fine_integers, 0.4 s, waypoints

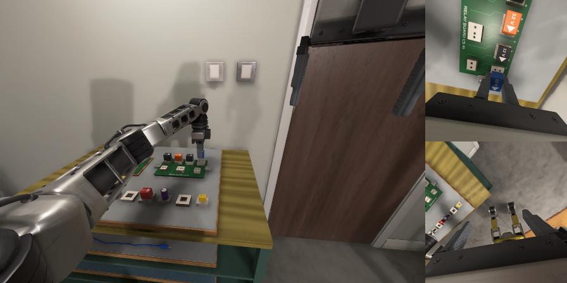R 403 15 368, 0 0 -100, 0 -100 0, 110. L 565 411 82, 0 0 -100, 88 47 0, 23. Base. Camera 117 51 404, 76 50 -42, 55 -83 0
40310,1511,36804,31410,0,12,11000,56520,41099,8194,-16104,-26960,76,2296,0,0,0

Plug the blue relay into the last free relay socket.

40304,1507,36804,31414,-1,3,11000,56598,41161,7918,-16103,-26967,17,0,0,0,0
